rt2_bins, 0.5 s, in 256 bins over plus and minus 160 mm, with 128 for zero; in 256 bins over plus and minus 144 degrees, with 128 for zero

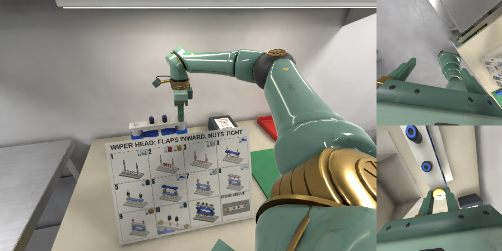R 504 -474 210, 0 1 -100, 73 -68 -1, 28. L 424 304 401, 0 0 -100, 0 -100 0, 110. Base. Head -49 35. Camera 105 -65 568, 54 -61 -58, -75 -66 0

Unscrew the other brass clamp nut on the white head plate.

0 128 128 128 128 128 180 255 128 128 128 128 128 128 0 128 128 128 128 128
